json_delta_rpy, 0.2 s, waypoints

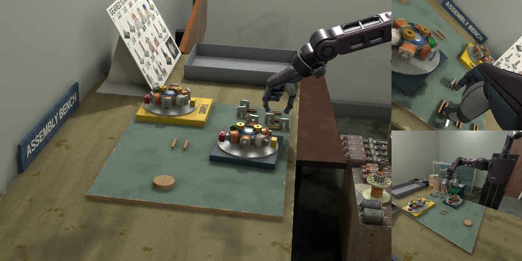R 366 -412 74, 2 2 -100, 100 8 2, 22, tips 13 15 104, 12 63 105, 5 36 62, -8 34 55, -18 33 49. Base. Camera 245 1136 734, 19 -88 -43, -97 -22 3

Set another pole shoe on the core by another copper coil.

{"arm": {"position": {"x": -15.6, "y": -26.1, "z": -12.4}, "rotation": {"roll": -0.7, "pitch": 1.1, "yaw": 3.0}, "thumb": {"thumb_x": -0.2, "thumb_y": -0.2, "thumb_z": 0.0}, "index": {"index_x": 0.1, "index_y": -0.7, "index_z": 0.0}, "middle": {"middle_x": 0.0, "middle_y": 0.2, "middle_z": -0.2}, "ring": {"ring_x": 0.0, "ring_y": 0.1, "ring_z": 0.7}, "little": {"little_x": 0.1, "little_y": 0.0, "little_z": 0.8}}, "base": {"forward": 0.0, "left": 0.1, "turn_left": 0.0}}
